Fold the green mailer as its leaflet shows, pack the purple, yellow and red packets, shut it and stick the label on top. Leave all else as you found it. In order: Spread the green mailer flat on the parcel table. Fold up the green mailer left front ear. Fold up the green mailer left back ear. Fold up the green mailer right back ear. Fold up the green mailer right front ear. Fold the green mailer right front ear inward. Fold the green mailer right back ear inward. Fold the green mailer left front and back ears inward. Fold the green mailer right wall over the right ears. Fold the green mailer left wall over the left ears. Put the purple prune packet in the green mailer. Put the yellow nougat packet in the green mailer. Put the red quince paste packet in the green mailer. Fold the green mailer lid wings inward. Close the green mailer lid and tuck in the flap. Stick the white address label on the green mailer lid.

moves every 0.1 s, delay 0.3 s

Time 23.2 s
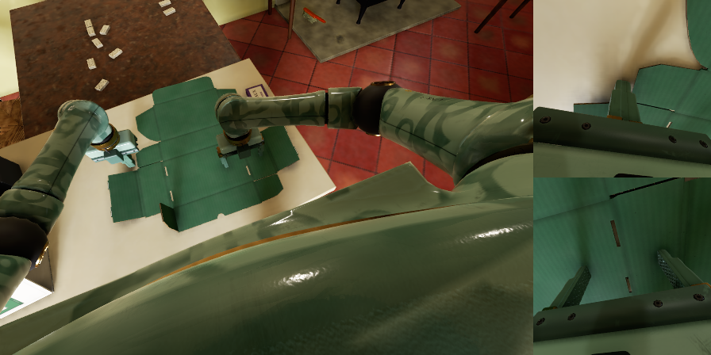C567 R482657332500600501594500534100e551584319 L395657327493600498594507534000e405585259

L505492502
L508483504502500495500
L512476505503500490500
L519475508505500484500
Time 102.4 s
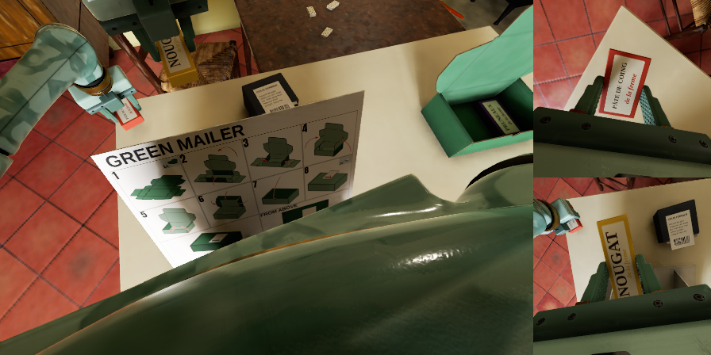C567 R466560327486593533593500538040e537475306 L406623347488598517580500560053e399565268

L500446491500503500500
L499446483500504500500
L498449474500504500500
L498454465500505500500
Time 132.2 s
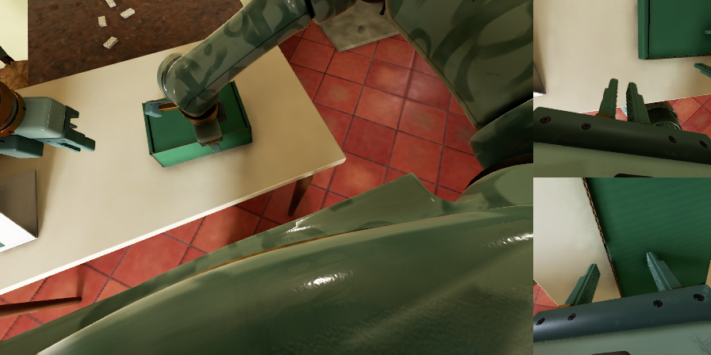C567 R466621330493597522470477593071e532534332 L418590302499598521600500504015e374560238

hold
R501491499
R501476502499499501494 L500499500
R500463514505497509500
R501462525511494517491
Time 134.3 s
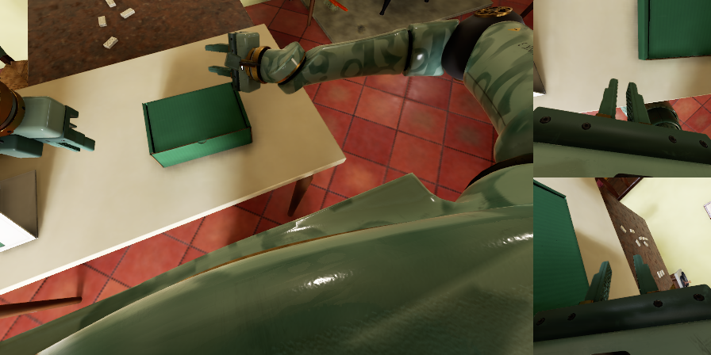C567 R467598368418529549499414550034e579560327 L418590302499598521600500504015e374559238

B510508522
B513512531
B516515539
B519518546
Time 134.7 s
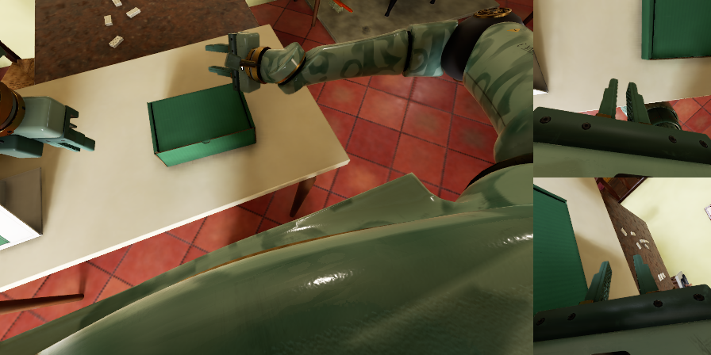C567 R467598368418529549500413550034e580560326 L417590302499598521600500504015e375559239

B522520552
B524522556
B524522559
B524523560
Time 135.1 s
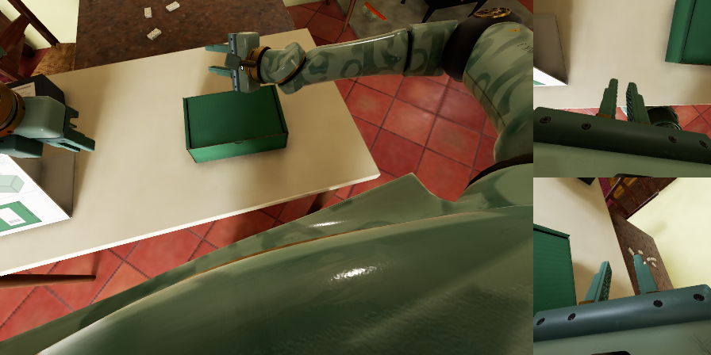C567 R467598368418529549500413550034e582560325 L417590302499598521600500504015e376559240

B524523560
B524523557
B523521553
B521519549
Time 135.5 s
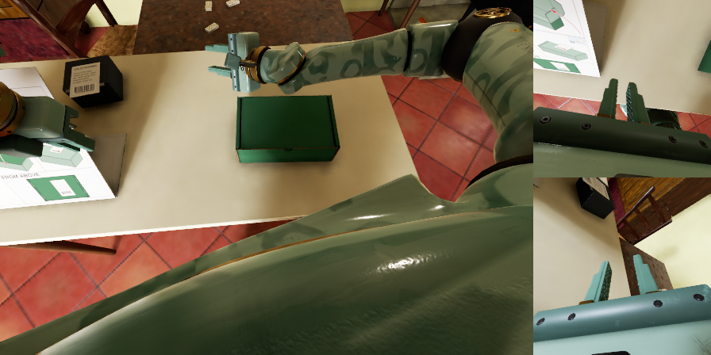C567 R467598368418529549500413550034e583560325 L417590302499598521600500504015e376559240

B518516543
B514513535
B511510526
B508507518
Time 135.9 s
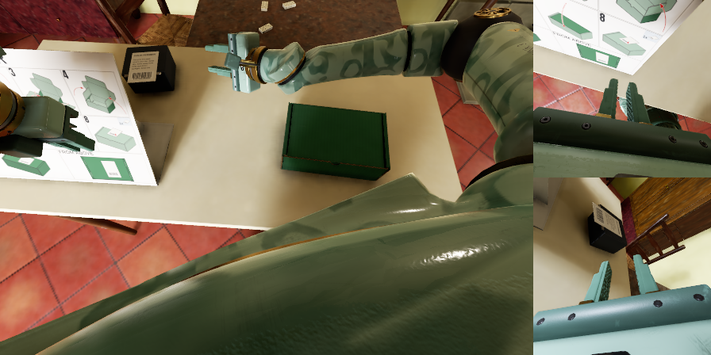C567 R467598368418529549499414550034e582560325 L418590302499598521600500504015e376559240

B504503509
hold
hold
hold
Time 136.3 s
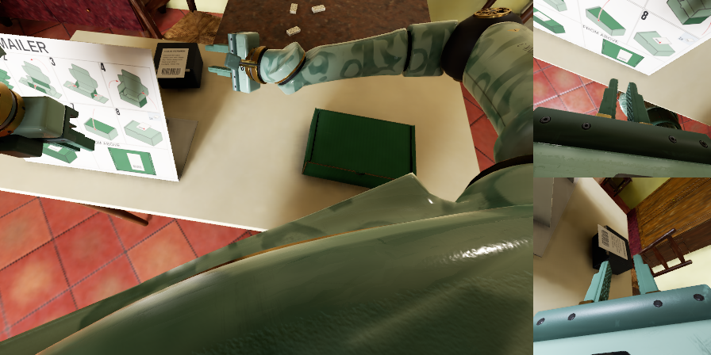C567 R467598368418529549499414550034e580560327 L418590302499598521600500504015e375559239

hold
R495503500500501499500
R489507501500502499500
R480514502500503498500
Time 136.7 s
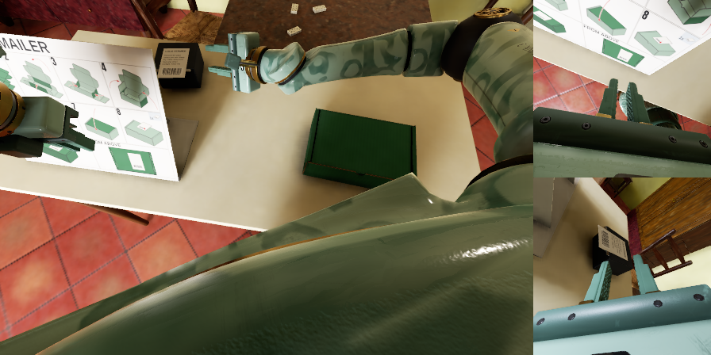C567 R467598368418529549499413550034e579560327 L418590302499598521600500504015e374559238

R472520503500505498497
R466524503500506497500
R464525503500506496500
R465524503500506496500
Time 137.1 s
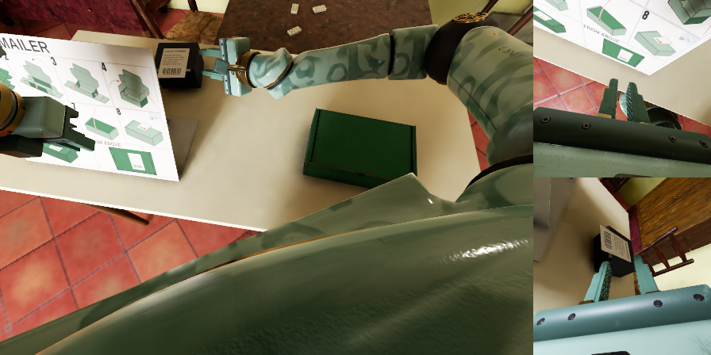C567 R460603369420531551499414550034e573562328 L418590302499598521600500504015e374559238

R468522502500506497500
R476516502500504498500
R485511501500503498500e478503496
R494505501e489500498
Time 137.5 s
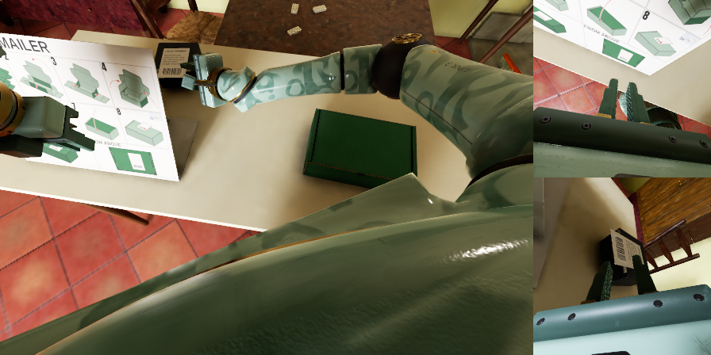C567 R446613371426534558499414550031e555569327 L418590302499598521600500504015e374559238

R498501500e496500499
hold
hold
R497500503500500500497
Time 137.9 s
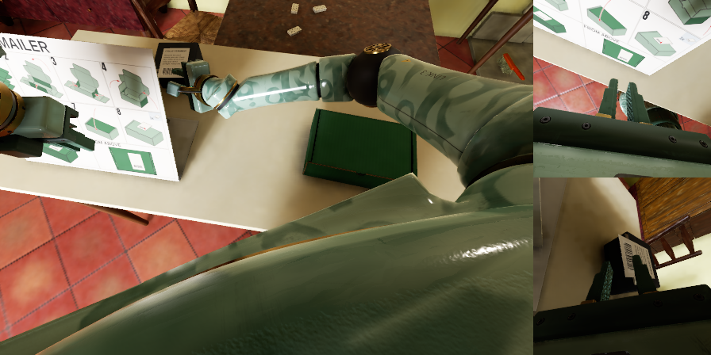C567 R440617372429536561499414550031e545571325 L418590302499598521600500504015e374559238

R493501506
R489502510
R487502513
R488500511
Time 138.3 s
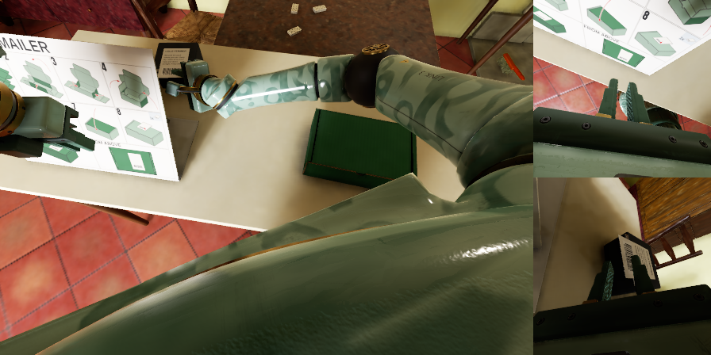C567 R439617373429536561499414550028e544571325 L418590302499598521600500504015e374559238

R491499508500500500485
R495497504
R499494501500500500487
R500493499
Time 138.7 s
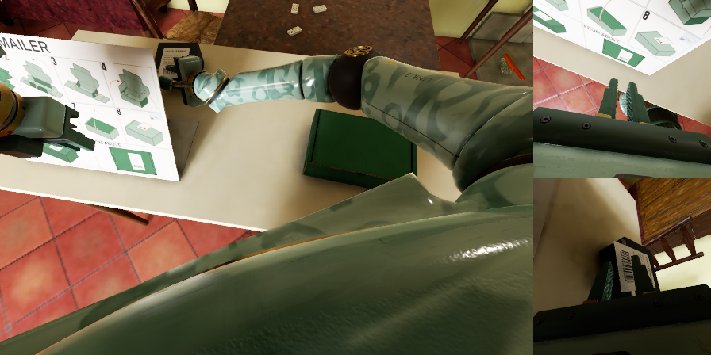C567 R434618377429536560499414550014e537571323 L418590302499598521600500504015e374559238

R500501497
R500500498
R500499498
R500497499
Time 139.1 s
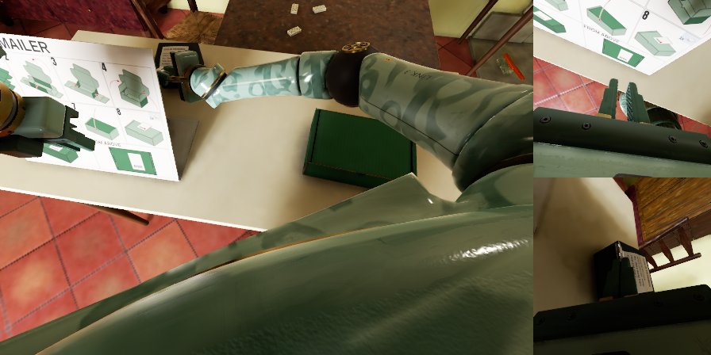C567 R433616379429535561500413550000e536570324 L417590302499598521600500504015e374559238

R501493501500500500500
R501488502
R501483503e502486508
R501478504
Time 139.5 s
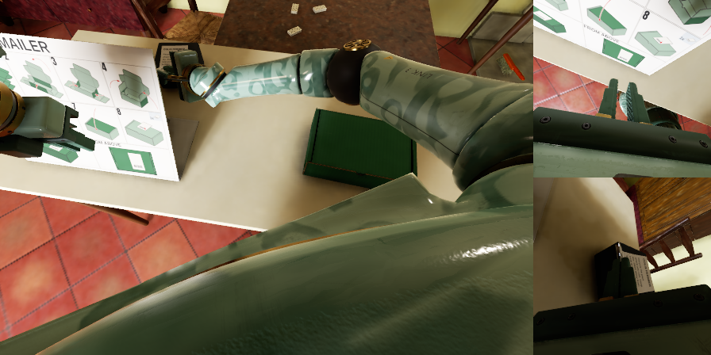C567 R433615378429536560499414550000e536569324 L418590302499598521600500504015e374559238

R500474504
R500469503
R502464500
R512465493500498500500
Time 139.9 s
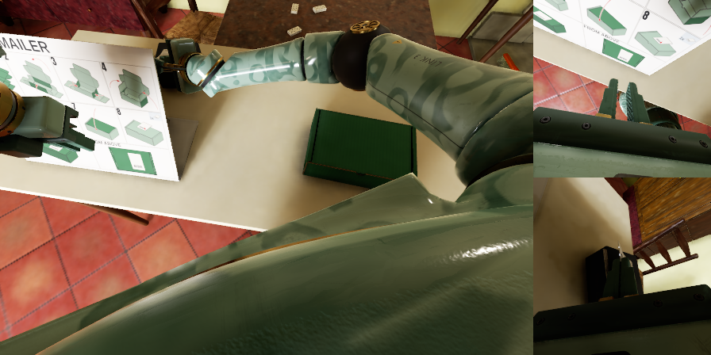C567 R433607380429536561499413550000e537564327 L418590302499598521600500504015e374559238

R525472486500496500500e534479512
R536485480500494500500e545486509
R542496476500493500500e551495503
R545502474500493500500e553500499
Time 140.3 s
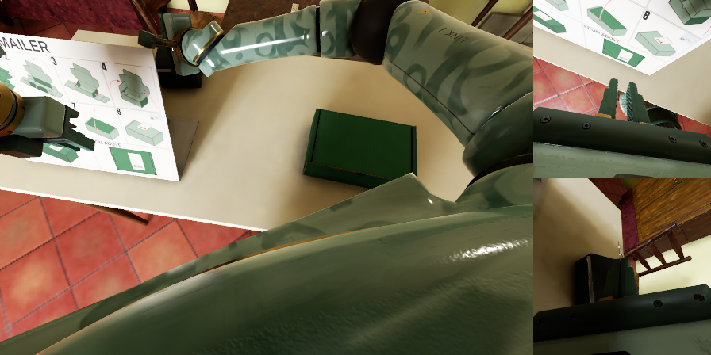C567 R437594378428536560499414550000e542555331 L418590302499598521600500504015e375559238

R546502473500492500500e553500495
R546503473500492500500e552499491
R545502473500492501500e550497488
R543502474500493501500e547498485
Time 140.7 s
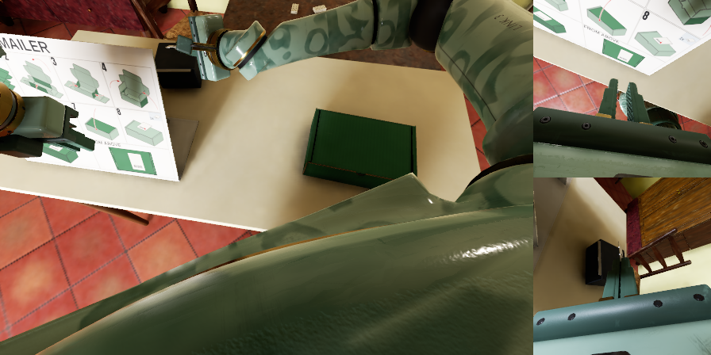C567 R454591368423536553494413550000e563551333 L418590302499598521600500504015e374559238

R539502476500494500500
R529502482500495500500
R519502488500496500500
R509501494
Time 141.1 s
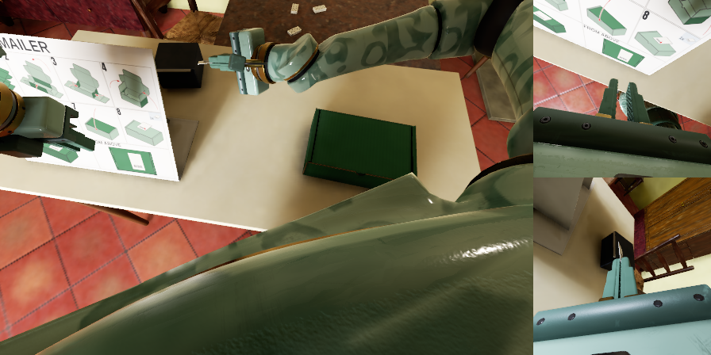C567 R472592357418535545489413549000e584550328 L418590302499598521600500504015e374560238

hold
hold
hold
B498499496
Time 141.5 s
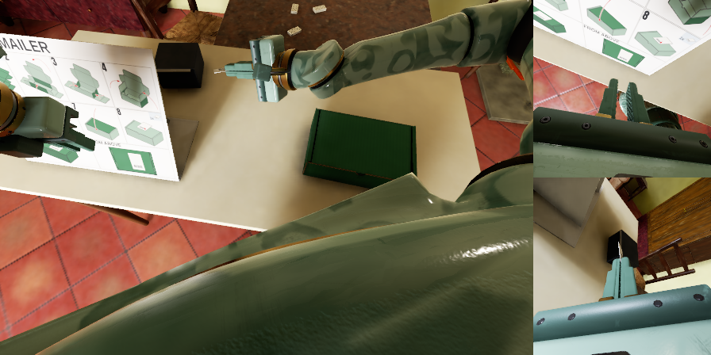C567 R479593353416535541487413548000e593550324 L417590302499598521600500504015e374560238

B493498486
B485496471
R502499498 B478494456
B471493443
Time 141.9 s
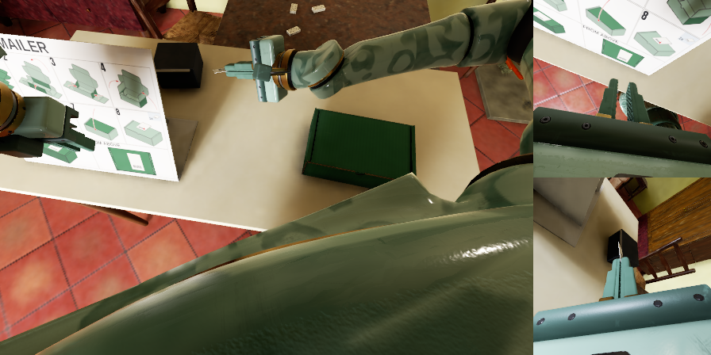C567 R479593353416536541487413548000e593550324 L418590302499598521600500504015e374559238

B467492434
B464491429
B463491427
B463491428
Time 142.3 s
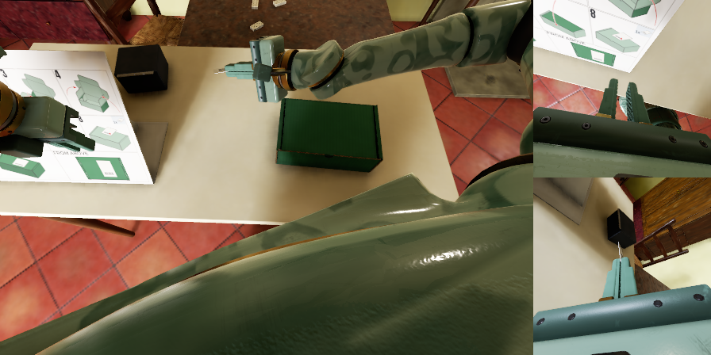C567 R479593353416536541487413548000e590550327 L418590302499598521600500504015e373559236

B466492433
B471493443
B477494454
B484496468
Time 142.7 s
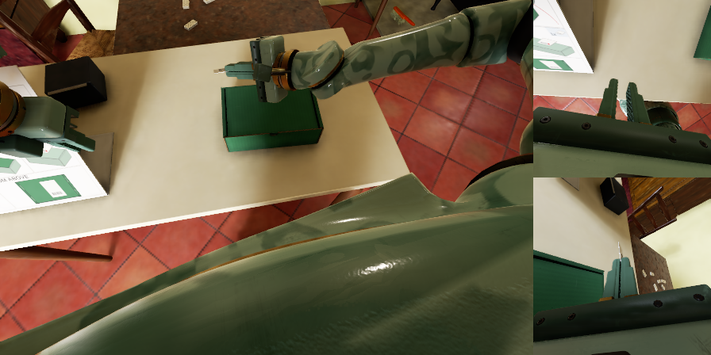C567 R479593353416535541487413548000e589550327 L417590302499598521600500504015e372560237

B492498484
hold
hold
hold
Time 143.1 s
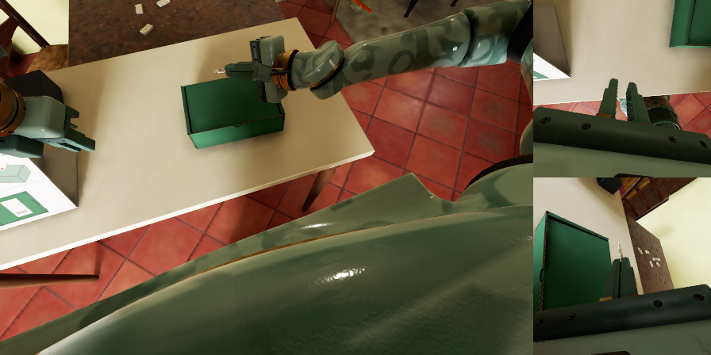C567 R479593353416535541487413548000e592550325 L417590302499598521600500504015e373560238

hold
R501500499 L506500506502504499500
R501502499 L511503515504508497497
R501503500 L520506528507514495500
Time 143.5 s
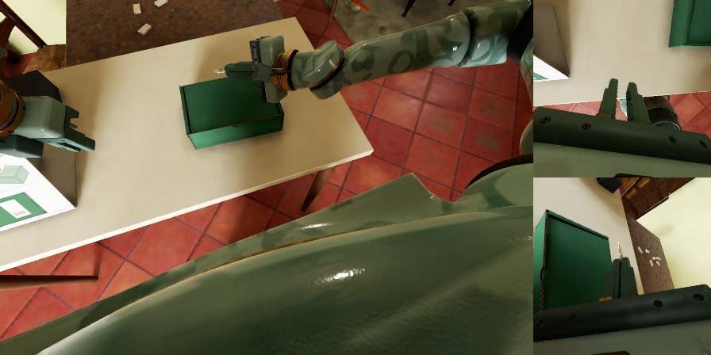C567 R479593353416535541487413548000e593550324 L418590302499598521600500504015e374559238

R502504499 L528507538510519494500
R502506499 L533509544512523493500e532537521
R503507499 L534509547513525492497e537537521
R502506499 L535510548513525492500e539532522
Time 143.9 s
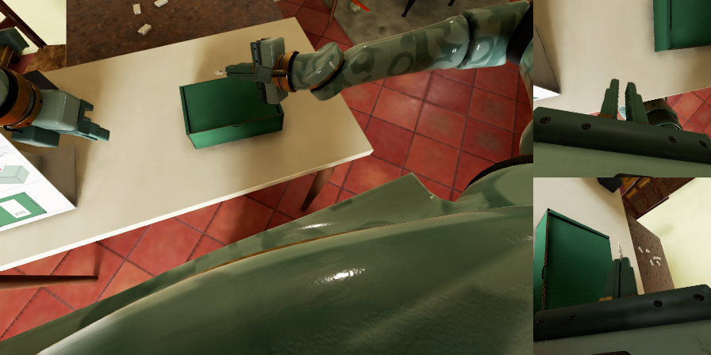C567 R480594353416535541487413548000e594550324 L424592310508596527599495488012e378564242

R502505499 L536510548514525492500
R501503499500501500500 L536510548514525492500
R501502499 L536509549514525492493
L535509546513524492500
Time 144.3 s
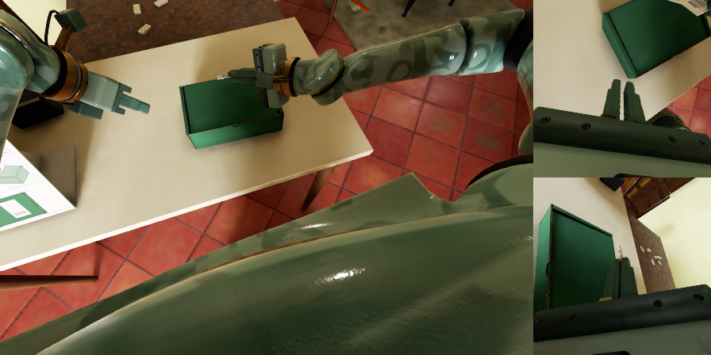C567 R480597352416535541487413548000e594552323 L438596330531588535587489453007e392578251

L532508542512522493500
L525506532510517495500
L517504521507511497500
L508501510504505498500
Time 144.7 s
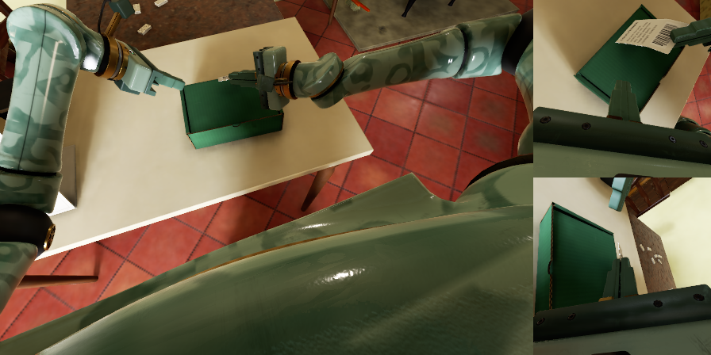C567 R481598352416535542487413548000e594553322 L453600350554577535563490423000e408582263

L502499504
hold
hold
hold
